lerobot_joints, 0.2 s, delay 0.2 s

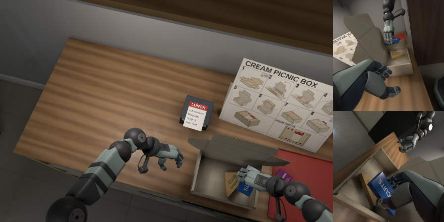R joints 131 24 26 97 -1 -26 -84, 539 -109 980, 13 -3 -99, 21 98 0, 47, tips 13 14 105, 17 77 107, 3 71 106, -11 71 102. L joints 125 35 27 83 -3 -54 -59, 520 173 998, -37 -21 -91, -50 87 0, 37, tips 13 -15 104, 18 -64 105, 3 -64 105, -10 -64 102. Torso joints 736. Base. Camera 353 148 1952, 36 9 -93, 25 -97 0
{"right_j1.pos": 130.9, "right_j2.pos": 23.9, "right_j3.pos": 25.7, "right_j4.pos": 96.8, "right_j5.pos": -0.8, "right_j6.pos": -26.3, "right_j7.pos": -84.0, "right_grip.pos": 59, "right_thumb_x.pos": 12.9, "right_thumb_y.pos": 14.0, "right_thumb_z.pos": 104.6, "right_index_x.pos": 17.1, "right_index_y.pos": 77.3, "right_index_z.pos": 106.9, "right_middle_x.pos": 3.3, "right_middle_y.pos": 70.8, "right_middle_z.pos": 105.5, "right_ring_x.pos": -10.5, "right_ring_y.pos": 71.0, "right_ring_z.pos": 102.3, "left_j1.pos": 124.8, "left_j2.pos": 34.9, "left_j3.pos": 26.9, "left_j4.pos": 82.6, "left_j5.pos": -2.7, "left_j6.pos": -54.1, "left_j7.pos": -59.1, "left_grip.pos": 45, "left_thumb_x.pos": 12.9, "left_thumb_y.pos": -14.9, "left_thumb_z.pos": 104.2, "left_index_x.pos": 17.6, "left_index_y.pos": -63.9, "left_index_z.pos": 105.0, "left_middle_x.pos": 3.0, "left_middle_y.pos": -64.1, "left_middle_z.pos": 105.3, "left_ring_x.pos": -10.3, "left_ring_y.pos": -64.2, "left_ring_z.pos": 101.9, "t1.pos": 736.2, "forward.pos": 0.0, "left.pos": 0.0, "turn_left.pos": 0.0}

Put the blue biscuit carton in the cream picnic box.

{"right_j1.pos": 125.5, "right_j2.pos": 12.3, "right_j3.pos": 32.6, "right_j4.pos": 89.8, "right_j5.pos": -2.1, "right_j6.pos": -27.2, "right_j7.pos": -80.2, "right_grip.pos": 40, "right_thumb_x.pos": 11.6, "right_thumb_y.pos": 23.2, "right_thumb_z.pos": 103.4, "right_index_x.pos": 17.1, "right_index_y.pos": 77.3, "right_index_z.pos": 106.8, "right_middle_x.pos": 3.3, "right_middle_y.pos": 63.6, "right_middle_z.pos": 104.4, "right_ring_x.pos": -10.5, "right_ring_y.pos": 69.3, "right_ring_z.pos": 102.3, "left_j1.pos": 124.8, "left_j2.pos": 34.9, "left_j3.pos": 26.9, "left_j4.pos": 82.6, "left_j5.pos": -2.7, "left_j6.pos": -54.1, "left_j7.pos": -59.1, "left_grip.pos": 46, "left_thumb_x.pos": 13.4, "left_thumb_y.pos": -14.8, "left_thumb_z.pos": 104.2, "left_index_x.pos": 17.7, "left_index_y.pos": -64.0, "left_index_z.pos": 105.0, "left_middle_x.pos": 3.0, "left_middle_y.pos": -64.3, "left_middle_z.pos": 105.3, "left_ring_x.pos": -10.3, "left_ring_y.pos": -64.1, "left_ring_z.pos": 101.9, "t1.pos": 736.2, "forward.pos": 0.0, "left.pos": 0.0, "turn_left.pos": 0.0}
